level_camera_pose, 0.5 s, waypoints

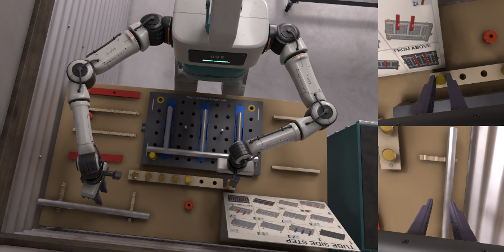R -345 1190 17, -8 92 -38, -21 -39 -90, 39. L 155 1225 66, -3 94 -34, -100 0 10, 24. Base. Camera 2110, -1 97 24, 100 1 0
R414797254492592462479461410039 L539806266497594466400500510024 B500500500

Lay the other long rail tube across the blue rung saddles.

R409803247494591458488458410039 L539806267497594466400500510000
